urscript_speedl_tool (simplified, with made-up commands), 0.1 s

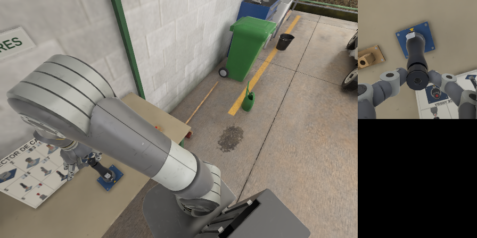R -430 712 278, 0 100 0, -85 0 -52, 29, tips 0 -27 175, 30 105 172, 0 25 177, -30 109 169. Base. Camera 942, 0 80 60, 100 0 0

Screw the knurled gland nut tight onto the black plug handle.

speedl(in_tool([-0.007, 0.003, 0.001, -0.02, 0.02, 2.07]), a=5)
rq_move(231)
set_thumb([0.000, -0.015, 0.005])
set_index([0.000, 0.000, 0.000])
set_middle([0.000, 0.016, 0.006])
set_ring([0.000, -0.027, 0.017])
set_base([0.000, 0.000, 0.00])
